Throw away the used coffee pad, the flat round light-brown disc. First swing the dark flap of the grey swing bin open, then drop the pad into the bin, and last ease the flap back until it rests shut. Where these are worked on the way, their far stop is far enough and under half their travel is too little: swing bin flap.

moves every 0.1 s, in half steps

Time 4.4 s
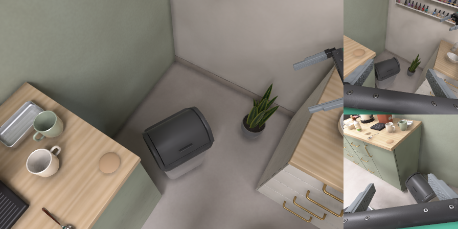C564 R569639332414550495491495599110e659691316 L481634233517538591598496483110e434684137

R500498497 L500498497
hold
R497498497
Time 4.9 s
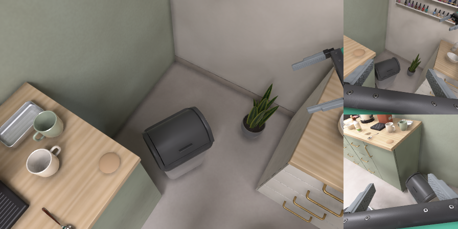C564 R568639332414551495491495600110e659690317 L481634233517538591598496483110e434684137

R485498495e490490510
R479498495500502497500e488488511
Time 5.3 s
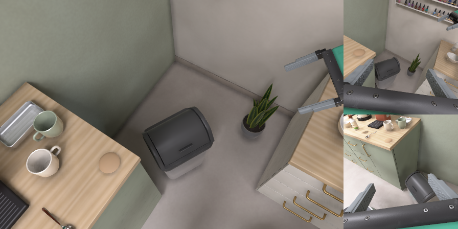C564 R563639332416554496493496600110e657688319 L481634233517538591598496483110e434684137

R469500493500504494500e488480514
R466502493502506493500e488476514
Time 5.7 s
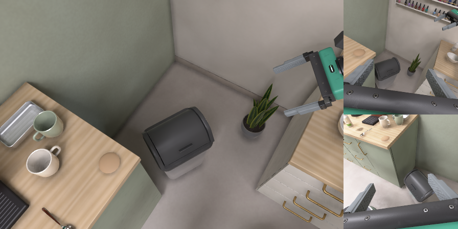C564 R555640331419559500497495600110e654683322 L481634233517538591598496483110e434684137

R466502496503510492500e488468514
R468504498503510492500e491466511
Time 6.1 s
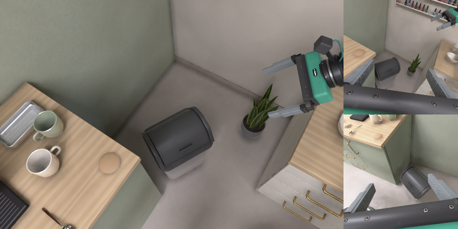C564 R548641331424564508505493600110e652675324 L481634233517538591598496483110e434684137

R477508505505516490500e501460504
R483508508506518492500e506456500
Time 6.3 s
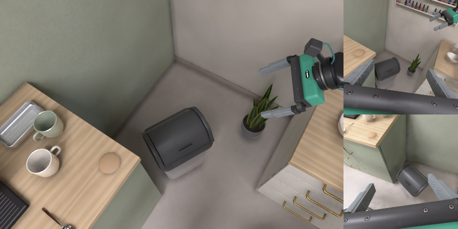C564 R545642332427567514511491599110e652670325 L481634233517538591598496483110e434684137

R488510511506520492500e509456497
R494510514506522492500e516456493
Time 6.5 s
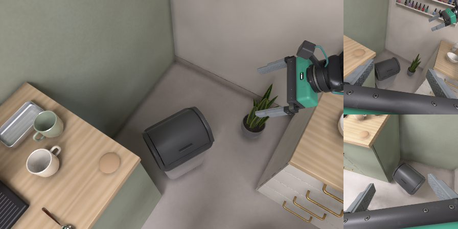C564 R544643333430569520517489598110e653666325 L481634233517538591598496483110e434684137

R501512518506522495500e516460491
R508516523506524495500e513474490
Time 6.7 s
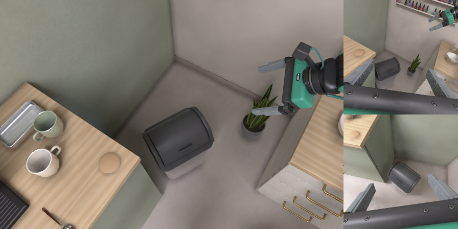C564 R544646336435570529527486595110e655662324 L481635233517538591598496483110e434684137

R516516529506526495500e526462481 Le501502501
R523514530504528496500e535458476
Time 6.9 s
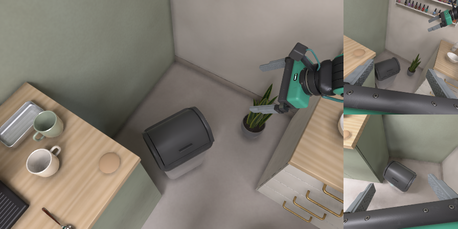C564 R545647339438571535533484593110e656659323 L481634233517538591598496483110e434684137

R537520539506534497500e543460467
R548526545504536499500e546474465
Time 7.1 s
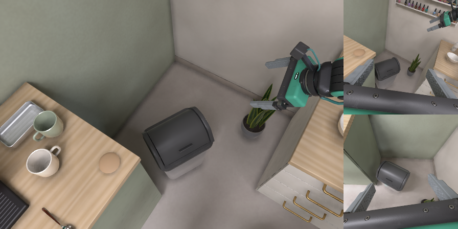C564 R549649344444570545546481587110e661654319 L481634233517538591598496483110e434684137

R547526538503530500500e536490471
R546528537501528501500e531498474
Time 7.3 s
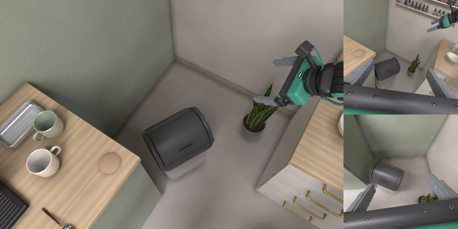C564 R554652348449570551555481581110e666653315 L481634233517538591598496483110e434684137

R550528536500530503500e532502473
R554530531498528504500e535508470
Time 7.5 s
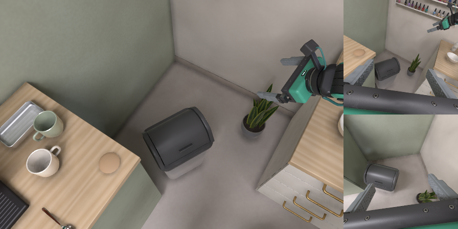C564 R560656352454569556564482575110e670653312 L481634233517538591598496483110e434684137

R554532529500526506500e532514470
R554536526498526507500e532520470
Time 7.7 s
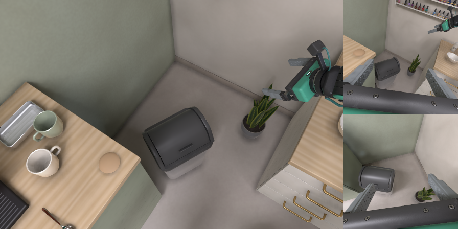C564 R566660356458568560572484568110e674654308 L481634233517538591598496483110e434684137

R552538523496526507500e529522473
R552540520496524507500e526524473
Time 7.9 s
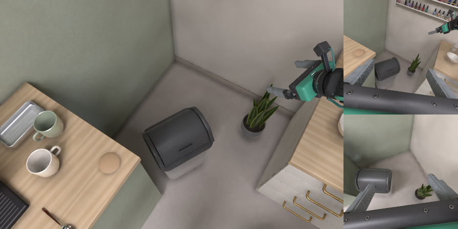C564 R571664359462568562578488561110e677656305 L481634233517538591598496483110e434684137

R548544516497522508500e528530471
R544544511495520510500e525534474
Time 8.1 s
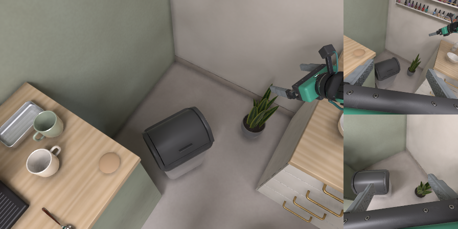C564 R575668360464568564582491556110e681660301 L481634233517538591598496483110e434684137

R538544508493518510500e519534477 Le500502500
R532544505493516510500e516534476
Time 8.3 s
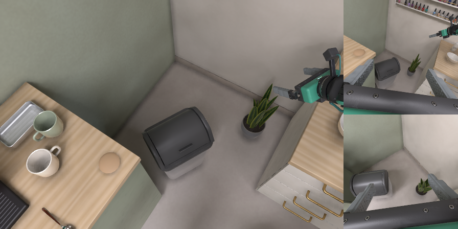C564 R580675362466568565587497549110e683663298 L481635233517538591598496483110e434684137

R527542502494514508500e510534482
R523540498494514508500e513534482
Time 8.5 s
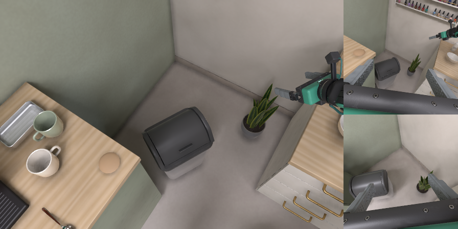C564 R583680362467568565590501544110e685667296 L481634233517538591598496483110e434684137

R519538496495512510500e510534482
R514534498494510508500e505528487
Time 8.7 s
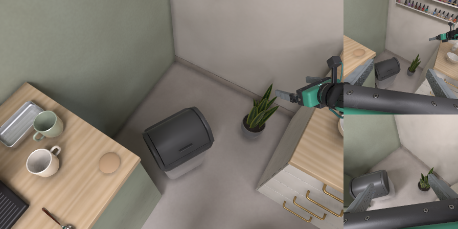C564 R585684362467568565591505540110e686671293 L481634233517538591598496483110e434684137

R510530496494508508500e502524490
R509528495496506507500e503524489
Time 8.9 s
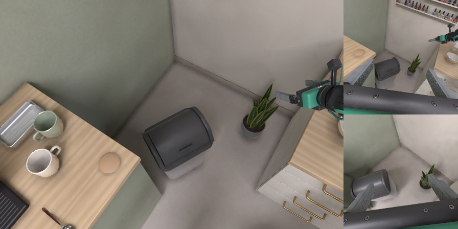C564 R586688362467569564592509537110e686674292 L481635233517538591598496483110e434684137

R506524495497506506500e503522492
R503518494497504506500e500516494
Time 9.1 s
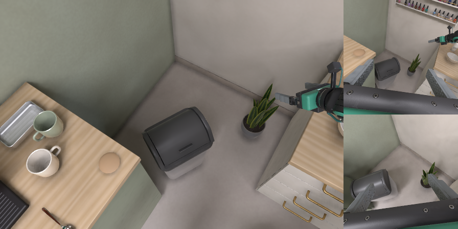C564 R586690362467569564593511535110e687676291 L481634233517538591598496483110e434684137

R500512494497502503500e503512497
R502506496499502501500e500506500
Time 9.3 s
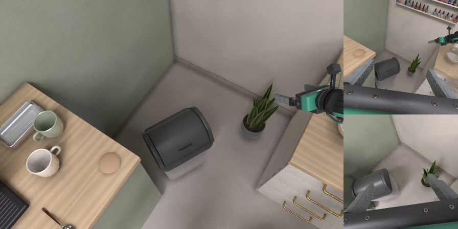C564 R586692361467569564593512535110e687678290 L481634233517538591598496483110e434684137

Re499504501
R500498497
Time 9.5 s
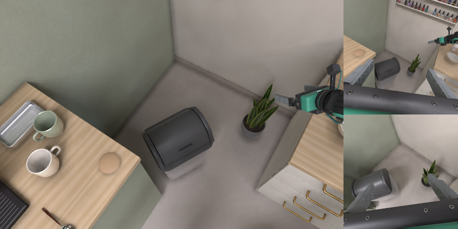C564 R587692361467569564593513534110e687679290 L481634233517538591598496483110e434684137

hold
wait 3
R502496496
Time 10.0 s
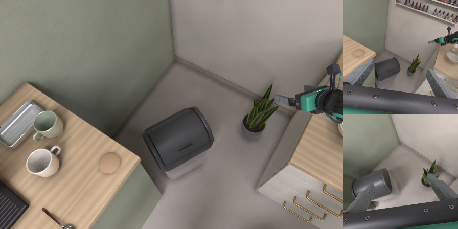C564 R586692361467569564593513534110e687678290 L481634233517538591598496483110e434684137

R502494496
hold
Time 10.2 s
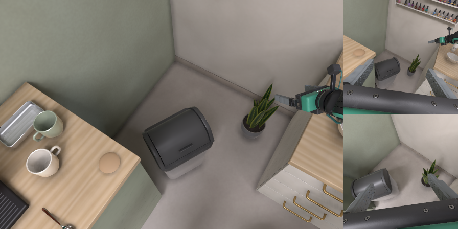C564 R587691361467569564593513534110e687679290 L481634233517538591598496483110e434684137

hold
R500498497
hold
R497502497500500500460
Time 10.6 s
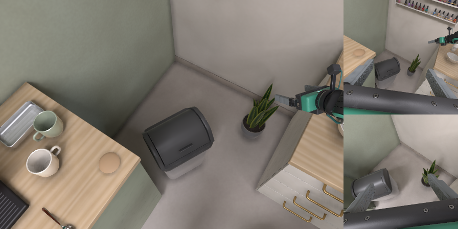C564 R586692361467569564593513534110e687678290 L481634233517538591598496483110e434684137

R492514500500502500460
R484530504501504499460
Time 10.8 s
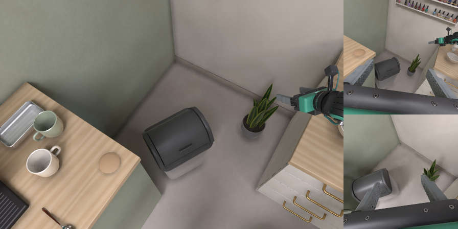C564 R585694361468569564593513533072e687678291 L481634233517538591598496483110e434684137

R474546505501506499460
R462560506502506496460
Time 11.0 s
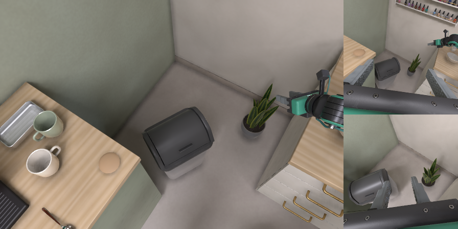C564 R582700362470569565594512531033e685676293 L481634233517538591598496483110e434684137

R450572506500508494460e461480558
R443578504500510494476e450480569
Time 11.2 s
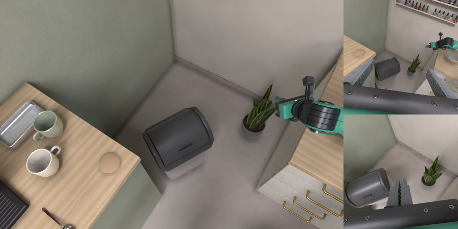C564 R576709363474570566596510528000e681674299 L481634233517538591598496483110e434684137

R441576501500508497500
R438572495499508496500
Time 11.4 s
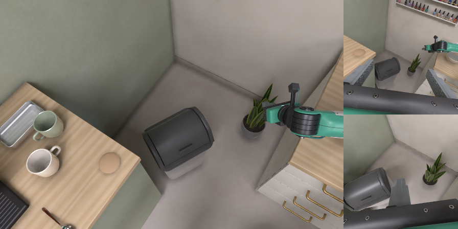C564 R569718363477571567596508525000e675672307 L481634233517538591598496483110e434684137

R434572491499508496500
R431570488499508496500
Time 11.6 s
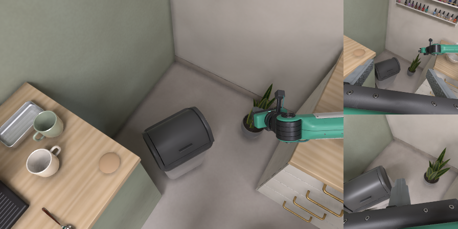C564 R562726363480571567597507522000e666668316 L481634233517538591599496483110e434684137

R430566487499508496500
R430564484497508497500
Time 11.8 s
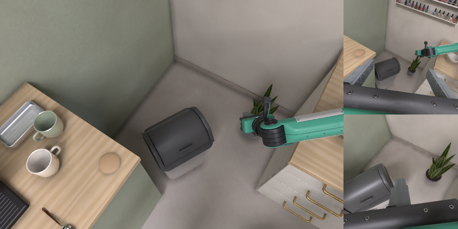C564 R554733361483572567598505519000e654665324 L481634233517538591599496483110e434684137

R428564479499508499500
R429564477500508497500e374492556
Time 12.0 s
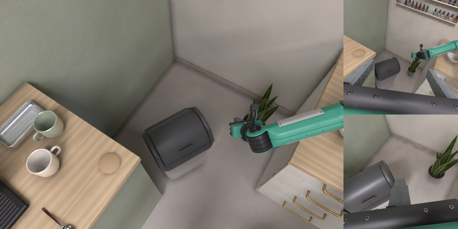C564 R548739360485572567599505516000e642664331 L481634233517538591599496483110e434684137

R430562475500508497500e370498543
R429562474501506499500e369506533
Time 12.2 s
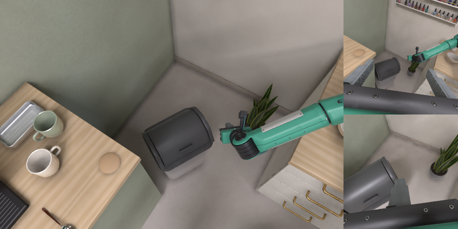C564 R538748356489572568599504512000e628663335 L481635233517538591599496483110e434684137

R429562471503506500500e375520522
R432564468504508499500
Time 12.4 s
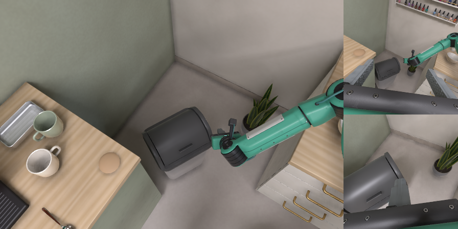C564 R530755353491571569599504510000e614665338 L481634233517538591598496483110e434684137

R434564468506508497500
R436566467507508499500
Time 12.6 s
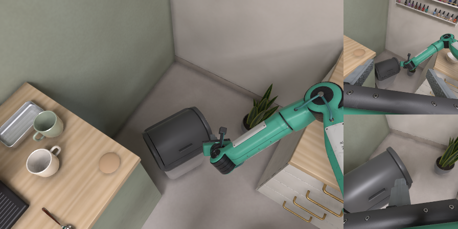C564 R523763350494570571600502507000e600670338 L481634233517538591599496483110e434684137

R437566466507508499500e389546487
R440568466510508499500
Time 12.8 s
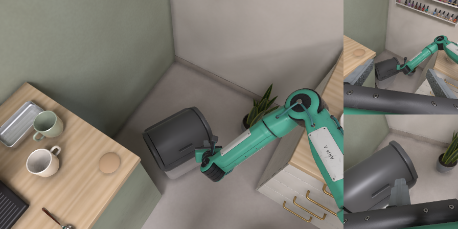C564 R516771346496568574600502504000e588675337 L481634233517538591599496483110e434684137

R445568464510508499500
R450566464510508499500
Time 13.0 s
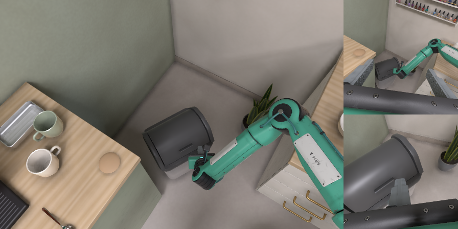C564 R511777343499565576600501501000e577682333 L481634233517538591599496483110e434684137

R457558469513506499500
R465548475510504499500e435548463
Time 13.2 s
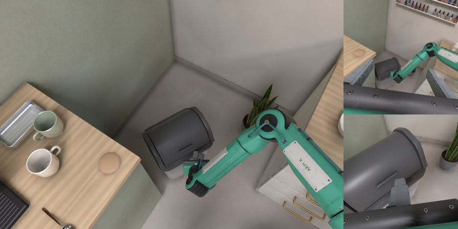C564 R505785339501561579600500498000e569689329 L481634233517538591598496483110e434684137

R478532482507504499500e454532472
R488518490e475520482
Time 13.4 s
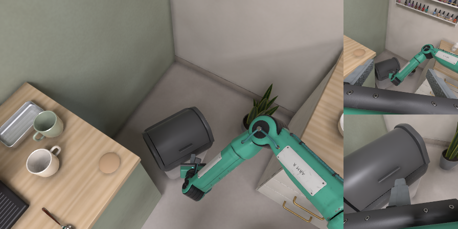C564 R503788337503559581600500496000e563693326 L481635232517538591598496483110e434684137

Re489510491
R499500499501500501500
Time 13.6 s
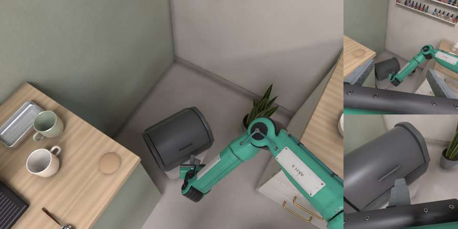C564 R503789337503559581600500496000e562694325 L481634232517538591598496483110e434684137

hold
hold
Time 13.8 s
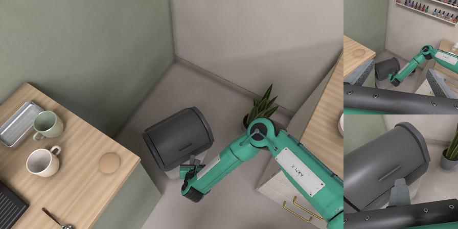C564 R503789337503559581600500496000e562694325 L481634232517538591598496483110e434684137

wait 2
R501496501
R503498503
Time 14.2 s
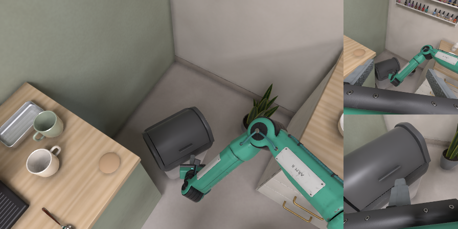C564 R503789337503559581600500496000e562694325 L481634232517538591598496483110e434684137

R501498501
hold
hold
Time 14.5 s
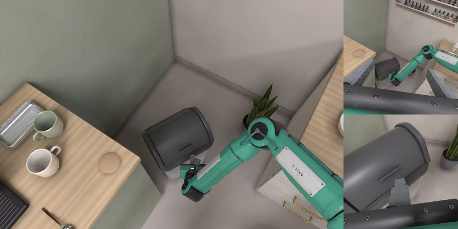C564 R503789338503559581600500496000e562694325 L481634233517538591598496483110e434684137

R500512503
R498526504503500500500
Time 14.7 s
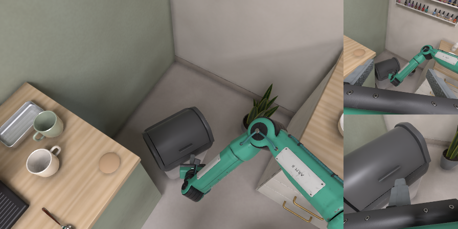C564 R503790338503559581600500496000e562694324 L481634232517538591598496483110e434684137

R495542510507500499500
R492552515507500499500
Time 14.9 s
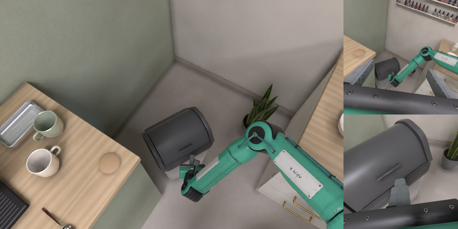C564 R502793339503557582600500496000e560698322 L481634233517538591598496483110e434684137

R489544521506500500500
R486530526
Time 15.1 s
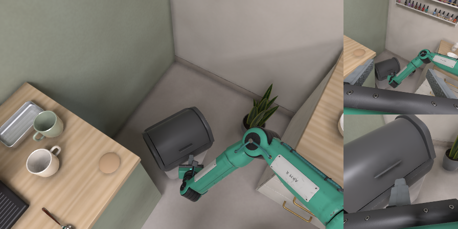C564 R501800341504555584600500496000e558702319 L481634233517538591598496483110e434684137

R483520532503498500500
R482512533
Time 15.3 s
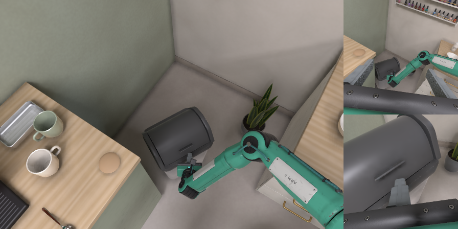C564 R499803345503554584600500496000e557704318 L481634233517538591598496483110e434684137

R484498529
R488482522
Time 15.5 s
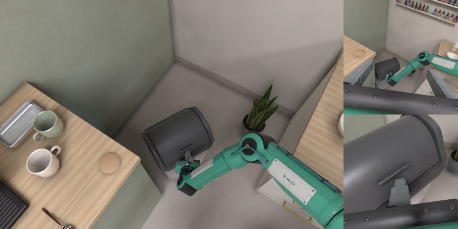C564 R497803348503554584600500496000e556705317 L481634233517538591598496483110e434684137

R497462506497500500500e502470517
R504446493493500501500e513456529
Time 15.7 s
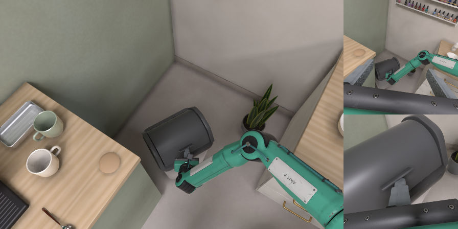C564 R496800349503555584600499496000e557702319 L481635233517538591598496483110e434684137

R504436493493500501500e517452530
R503436497493500501500
